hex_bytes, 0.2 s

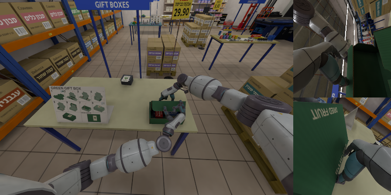R 173 656 593, 0 100 -6, -100 0 2, 62, tips 21 2 154, 21 113 155, 9 54 87. L 178 505 428, -11 -3 99, -87 48 -8, 60, tips 20 -3 153, 21 -113 155, 8 -54 93. Base. Head 8 45. Camera 1498, 0 71 71, 100 0 0

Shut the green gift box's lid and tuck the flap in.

8008008008008008007A38027ED8007FA8197FF8008008007C080284E6A78146E67BC80980C80A800800800800800800800800800800800
